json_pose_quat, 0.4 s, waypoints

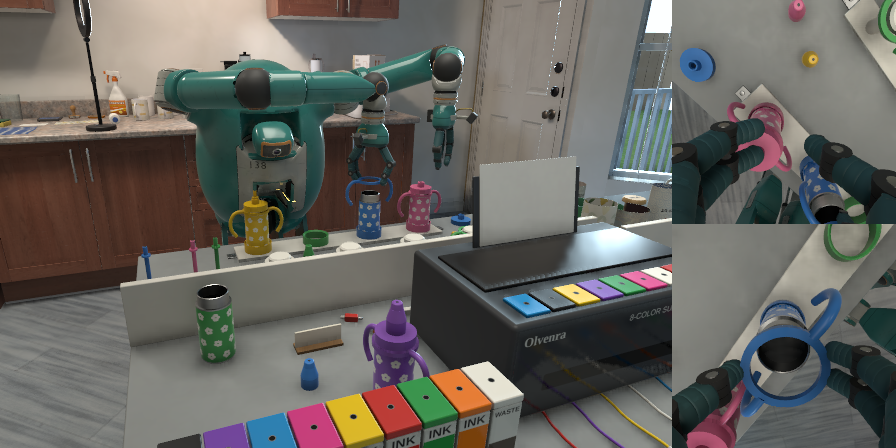R 301 227 173, -1 -1 -100, -76 -65 1, 59, tips 0 -38 145, 12 38 146, -12 38 147. L 360 401 219, 1 0 -100, 71 -70 0, 29, tips 0 24 145, 12 -22 146, -12 -23 147. Base. Camera 1417 -265 491, -88 31 -35, 33 94 0
{"right": {"position": [0.301, 0.227, 0.173], "rotation": [0.006, 0.907, -0.421, -0.003], "gripper": 0.059, "thumb": [0.000, -0.038, 0.145], "index": [0.012, 0.038, 0.146], "middle": [-0.012, 0.038, 0.147]}, "left": {"position": [0.360, 0.401, 0.219], "rotation": [0.001, 0.922, 0.387, 0.005], "gripper": 0.029, "thumb": [0.000, 0.024, 0.145], "index": [0.012, -0.022, 0.146], "middle": [-0.012, -0.023, 0.147]}, "base": [0.000, 0.000, 0.000]}

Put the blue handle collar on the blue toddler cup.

{"right": {"position": [0.300, 0.227, 0.156], "rotation": [0.003, 0.906, -0.424, 0.000], "gripper": 0.044, "thumb": [0.000, -0.017, 0.141], "index": [0.012, 0.022, 0.144], "middle": [-0.012, 0.021, 0.144]}, "left": {"index": [0.012, -0.023, 0.146], "middle": [-0.012, -0.022, 0.146]}, "base": [-0.001, 0.000, 0.000]}
